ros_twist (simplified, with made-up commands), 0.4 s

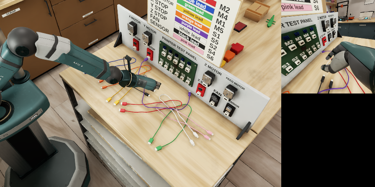R 415 612 104, -16 71 -68, 98 22 0, 13, tips 15 27 125, 15 67 125, 6 43 75. Base. Camera 931 20 1009, -45 43 -78, 70 71 -1

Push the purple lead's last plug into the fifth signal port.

twist: {linear: {x: 0.000, y: 0.000, z: 0.000}, angular: {x: 0.00, y: 0.00, z: 0.00}}
gripper: {position: 0.013}
thumb: {thumb_x: 0.000, thumb_y: 0.000, thumb_z: 0.000}
index: {index_x: 0.000, index_y: 0.000, index_z: 0.000}
middle: {middle_x: 0.000, middle_y: 0.000, middle_z: 0.000}
cmd_vel: {linear: {x: 0.217, y: 0.001}, angular: {z: 0.033}}
